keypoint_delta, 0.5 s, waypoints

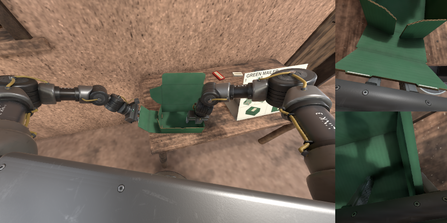R 171 636 372, -2 98 19, 100 2 1, 79. L -146 614 373, 61 79 1, 2 0 -100, 30. Base. Head 8 55. Camera 651, 0 82 58, 100 0 0

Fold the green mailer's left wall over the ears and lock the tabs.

R495512500502503501511498500 L519473502487509500487509500 B500500500 E499500
